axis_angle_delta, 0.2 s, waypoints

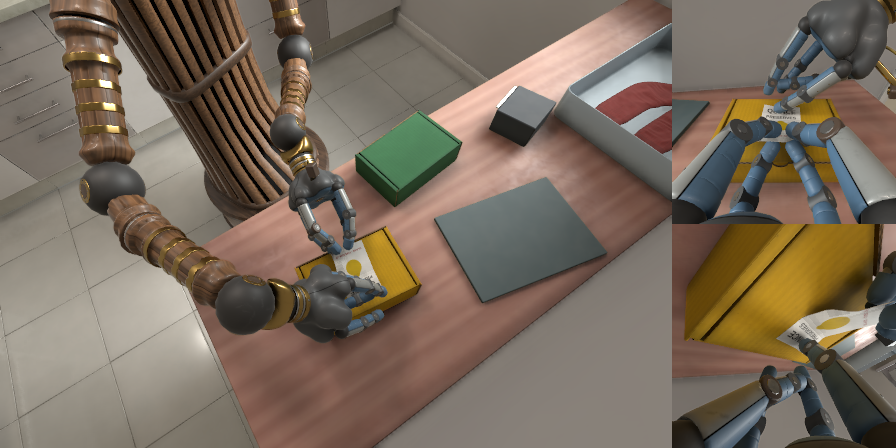R 822 -423 878, 37 51 -77, 35 70 63, 0, tips 0 26 161, 33 9 190, -1 35 190, -32 3 190. L 715 -351 890, 82 -48 -31, -17 -72 67, 18, tips 0 17 179, 17 0 179, 1 -20 180, -17 0 179. Base. Camera 924 -577 1575, -32 34 -89, 82 57 -8

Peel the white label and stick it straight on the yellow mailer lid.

right position: 0.1 0.0 -0.1; rotation: -0.94 -0.31 -0.12 0.3; thumb: 0.0 0.0 0.0; index: -0.3 -2.0 -0.1; middle: 0.0 -0.2 -0.1; ring: 0.0 0.0 0.0
left position: 0.3 -0.1 0.1; rotation: 0.51 -0.15 0.85 0.3; gripper: 0.0; thumb: 0.0 0.0 0.0; index: 0.0 0.0 0.0; middle: 0.1 0.8 -0.4; ring: 0.0 0.0 0.0
base: -0.1 0.0 0.0
